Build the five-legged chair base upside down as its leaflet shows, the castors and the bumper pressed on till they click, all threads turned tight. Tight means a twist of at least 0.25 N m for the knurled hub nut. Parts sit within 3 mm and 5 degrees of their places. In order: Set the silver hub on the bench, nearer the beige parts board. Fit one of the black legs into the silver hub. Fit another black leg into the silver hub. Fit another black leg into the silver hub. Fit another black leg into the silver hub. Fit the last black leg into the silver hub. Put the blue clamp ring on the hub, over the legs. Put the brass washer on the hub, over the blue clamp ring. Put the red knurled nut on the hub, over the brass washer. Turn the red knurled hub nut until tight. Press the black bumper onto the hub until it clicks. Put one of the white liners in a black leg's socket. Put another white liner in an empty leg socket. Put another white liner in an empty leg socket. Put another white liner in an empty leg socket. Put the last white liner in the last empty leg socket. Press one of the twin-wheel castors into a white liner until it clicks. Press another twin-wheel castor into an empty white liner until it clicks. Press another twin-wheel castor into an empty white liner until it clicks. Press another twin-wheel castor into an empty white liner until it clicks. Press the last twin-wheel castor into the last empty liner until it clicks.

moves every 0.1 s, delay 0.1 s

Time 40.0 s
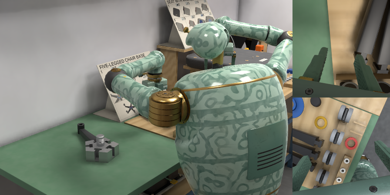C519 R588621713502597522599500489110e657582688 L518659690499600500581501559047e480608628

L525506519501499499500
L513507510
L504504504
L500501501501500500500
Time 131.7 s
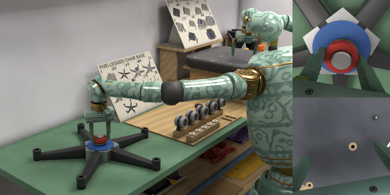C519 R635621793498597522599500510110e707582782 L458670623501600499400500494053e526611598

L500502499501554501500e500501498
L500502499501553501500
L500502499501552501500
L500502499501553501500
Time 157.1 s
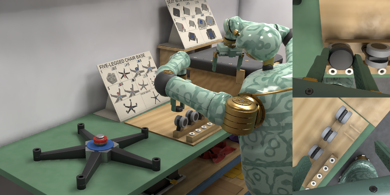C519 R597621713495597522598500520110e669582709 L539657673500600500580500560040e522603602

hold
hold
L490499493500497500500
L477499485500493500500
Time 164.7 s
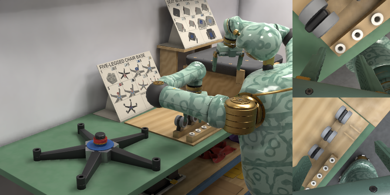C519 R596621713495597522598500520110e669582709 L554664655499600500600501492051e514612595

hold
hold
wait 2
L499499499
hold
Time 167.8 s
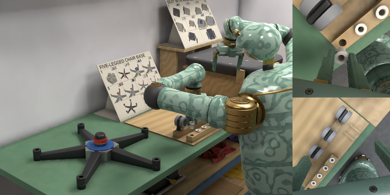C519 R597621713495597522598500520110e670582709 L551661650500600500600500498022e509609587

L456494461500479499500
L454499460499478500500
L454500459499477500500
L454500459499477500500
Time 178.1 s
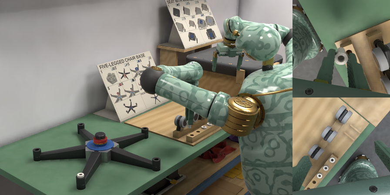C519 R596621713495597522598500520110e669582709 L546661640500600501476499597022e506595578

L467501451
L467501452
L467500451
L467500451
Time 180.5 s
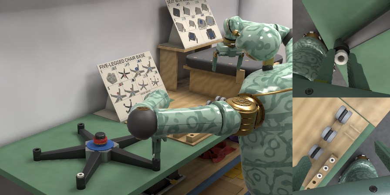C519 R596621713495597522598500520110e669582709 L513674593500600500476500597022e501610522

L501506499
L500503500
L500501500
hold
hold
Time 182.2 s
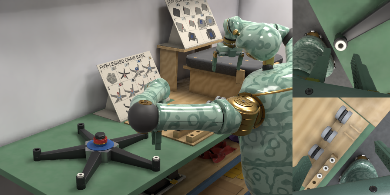C519 R596620713495597522598500520110e670582709 L513661593500600500476500597036e502603521

hold
hold
hold
hold
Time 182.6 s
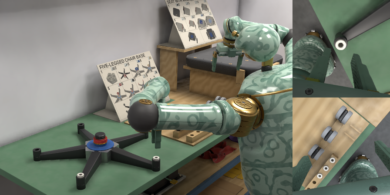C519 R596620713495597522598500520110e669583709 L513661593500600500476500597036e502603521

hold
L501500500
hold
hold
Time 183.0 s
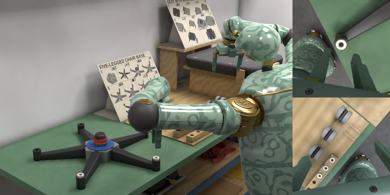C519 R596621713495597522598500520110e669583709 L514661593500600500476500597036e502603521

hold
L500500500
B502502495
B506506487
B510510478
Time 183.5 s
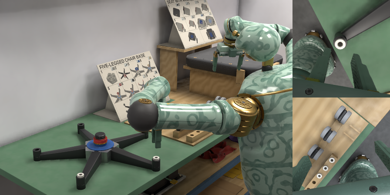C519 R598620713496597522598500518110e670583709 L513661595500600500478500598036e499603523

B514513469
B517515461
B520517455
B522519451
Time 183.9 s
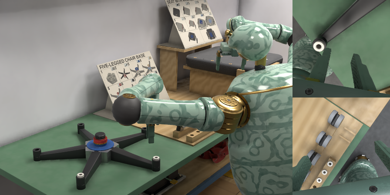C519 R604620716498597523600500507110e675583704 L506661608500600500489500599036e485603539

B523521448
B524521447
B523521448
B522519452
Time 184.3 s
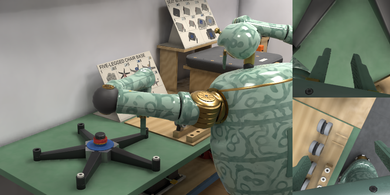C519 R613621720502597522600500492110e682583696 L500662628500600500504500600036e468603562

B520518456
B517515462
B514512469
B510509479
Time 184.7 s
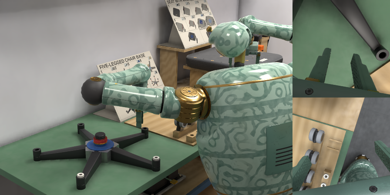C519 R620621721504597522598500480110e686583690 L497662643500600500516500599036e458603582

B505506488
hold
hold
hold
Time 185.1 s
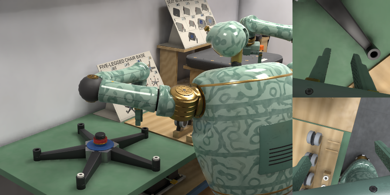C519 R621620721505597522598500478110e686583689 L497661646500600500518500598036e456603585

hold
hold
hold
hold
hold
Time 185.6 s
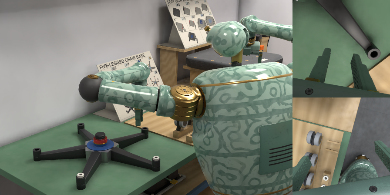C519 R621621721505597522598500478110e686583689 L497661646500600500518500598036e456603585

L512497505500498500500
L525494512500496500500
L540494519500493500500
L551496524500491500500
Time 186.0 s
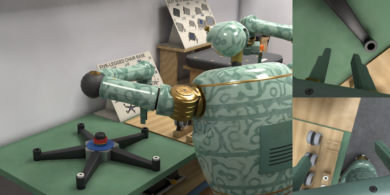C519 R621620721505597522598500478110e686583689 L506660651500600500512500599036e459600596

L557498524500490500500
L559499523500490499500
L560499522501490499500
L561499521501490499500
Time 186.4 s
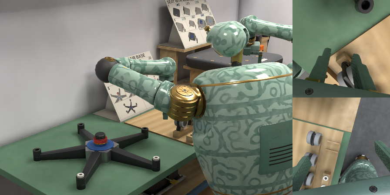C519 R621621721505597522598500478110e686583689 L531660661499600499497500600036e471593621

L561500519501490499500
L560501517501490499500
L556503515501490499500
L551505513500491499500
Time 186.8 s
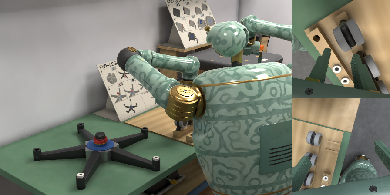C519 R621621721505597522598500478110e686583689 L556660668499600500483500598036e491589639

L536508509500494499500
L522510504501497499500
L509507501
L503502501
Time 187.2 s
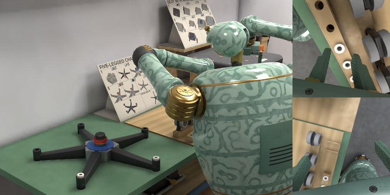C519 R621621721505597522598500478110e686583689 L567664670500600500477500597036e501590645

hold
L500499499500500500500
hold
L500501500
L504508500
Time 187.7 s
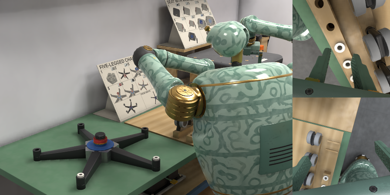C519 R621621721505597522598500478110e686583689 L567664671500600500477500597036e501590645

L506515499
L505519499
L502519499
L500519499
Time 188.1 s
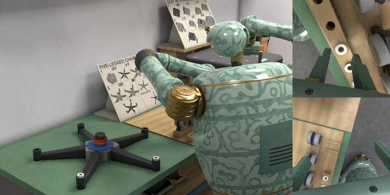C519 R621621721505597522598500478110e686583689 L569671670500600500477500597036e503595647

L499518500
L500513500
L500507499
L500503499
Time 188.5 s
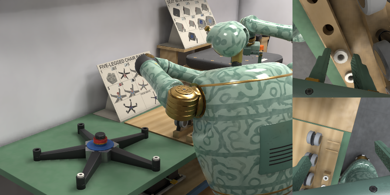C519 R621621721505597522598500478110e686583689 L569677670500600500477500597036e503599648

hold
hold
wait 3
L500499500500500500464
hold
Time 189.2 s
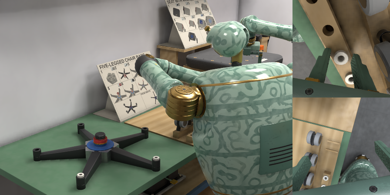C519 R621621721505597522598500478110e686583689 L569678670500600500477500597031e503599648

hold
hold
L500493499
L501481499
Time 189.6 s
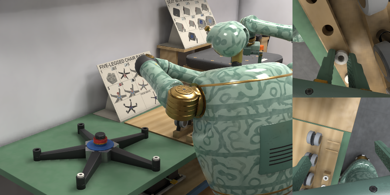C519 R621621721505597522598500478110e686583689 L569677670500600500477500597022e503598648

L500468499
L498459499
L486457500
L469459501
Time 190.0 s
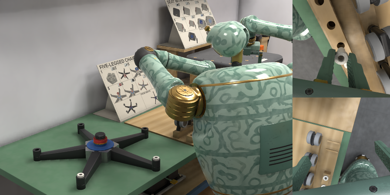C519 R621621721505597522598500478110e686583689 L566661671500600500477500597022e500588644

L453468502
L444483502
L438493502
L436498502
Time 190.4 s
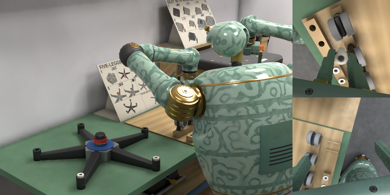C519 R621621721505597522598500478110e686583689 L540652672501600500477500597022e484586631

L436500502
L436500502
L436500502
L437500503
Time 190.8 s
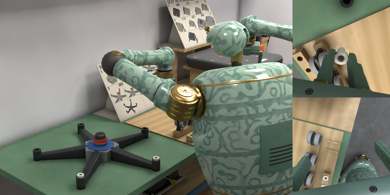C519 R621621721505597522598500478110e686583689 L517652673501600500477500597022e470591617

L436501503
L436501502
L436500502
L436500502
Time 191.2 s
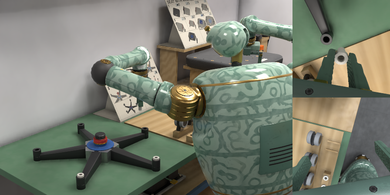C519 R621621721505597522598500478110e686583689 L490652675501600500477500597022e463596607

L435501502
L436501502
L436500503
L436500502e500505502
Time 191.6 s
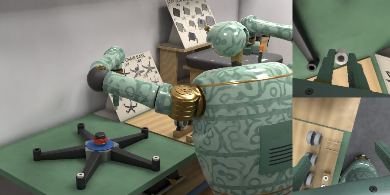C519 R621621721505597522598500478110e686583689 L463652676501600500477501597022e461601604

L437503502e502506508
L436506502e505508513
L444516502
L454529502
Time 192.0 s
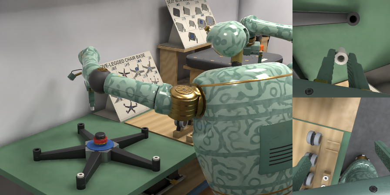C519 R621620721505597522598500478110e686583689 L438655678501600499477501597022e463604610

L470534501
L485529500
L495519499
L499509499
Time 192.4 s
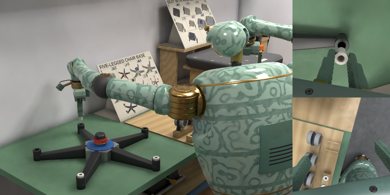C519 R621621721505597522598500478110e686583689 L430667678500600500477500597022e464611614

hold
hold
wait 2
L500503500
L500506501
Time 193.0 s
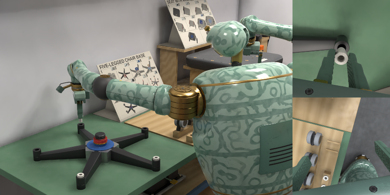C519 R621621721505597522598500478110e686583689 L430668678500600500477500597022e464611614

L500507501
L500505500
L500505499
L500506499
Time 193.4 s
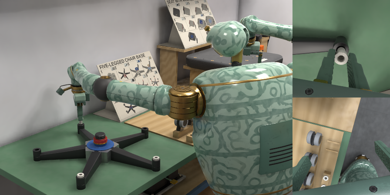C519 R621621721505597522598500478110e686583689 L430671678500600500477500597022e465613615

L501507500
L502508501
L503508501
L502508500
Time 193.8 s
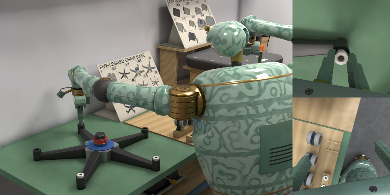C519 R621621721505597522598500478110e686583689 L430674678500600499477501597022e465614615

L501506500
L501503500
L501501500
hold
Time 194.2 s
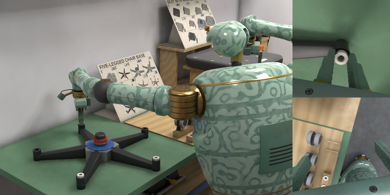C519 R621620721505597522598500478110e686583689 L431676679500600500477500597022e465615615

hold
L500501500500500500514
hold
hold
L500499499
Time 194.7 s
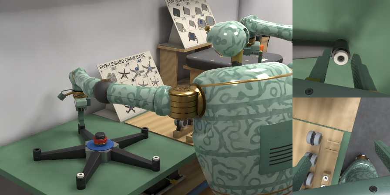C519 R621621721505597522598500478110e686583689 L431677679500600499477501597036e465616615

L500492499
L501480499
L508467499
L521457499e494476487
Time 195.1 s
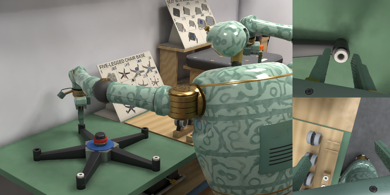C519 R621621721505597522598500478110e686583689 L431671679500600500477500597036e464612613

L537461500e494475481
L552475500
L561488500
L564496500
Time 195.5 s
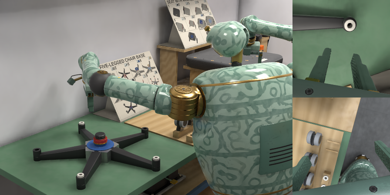C519 R621620721505597522598500478110e686583689 L448658679499600500477500597036e461604606

L565499500
L565501501
L565500501e506490510
L565500500e508488513
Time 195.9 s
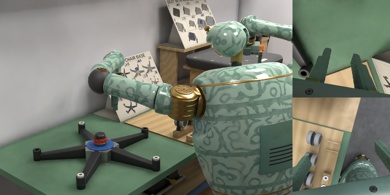C519 R621621721505597522598500478110e686583689 L475657679499600500477500597036e462601608

L566500500500500499500
L565500501
L565500501
L566500500
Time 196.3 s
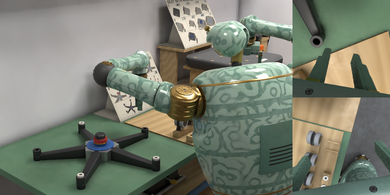C519 R621621721505597522598500478110e686583689 L502657679499600500476499597036e468596617

L566500500
L566500501
L566500501
L566500500
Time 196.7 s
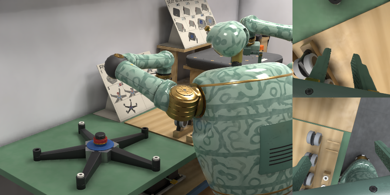C519 R621621721505597522598500478110e686583689 L530658680499600500476500597036e480592631

L564500500
L564500500
L563502501
L559506501
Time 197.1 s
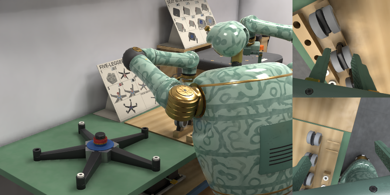C519 R621621721505597522598500478110e686583689 L557658680499600500477500597036e499589644

L546511500
L529516500
L513514501
L505507500
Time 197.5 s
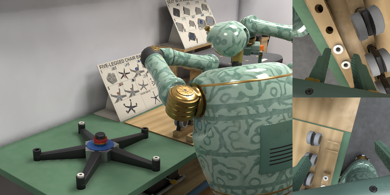C519 R621621721505597522598500478110e686583689 L574663680499600500477500597036e510592649

L501501500
hold
hold
hold
L504507499
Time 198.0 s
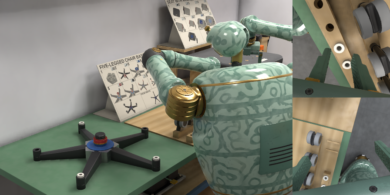C519 R621621721505597522598500478110e686583689 L574664680500600500477500597036e510593649

L508515499
L507519500
L502519500
L500520499
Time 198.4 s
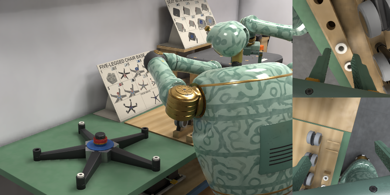C519 R621621721505597522598500478110e686583689 L577670680500600500477500597036e512598651

L500518499
L500513500
L500507500
L500503499
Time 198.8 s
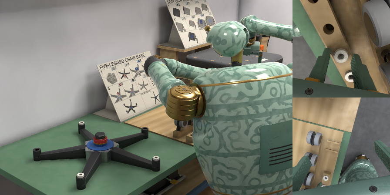C519 R621621721505597522598500478110e686583689 L576677680500600500477500597036e512601652

hold
hold
L500499500500500500464
hold
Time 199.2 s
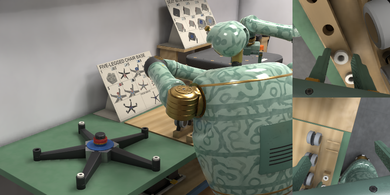C519 R621621721505597522598500478110e686583689 L576678680500600500477500597035e512602652

hold
hold
L500498499
L500487499
L500475499
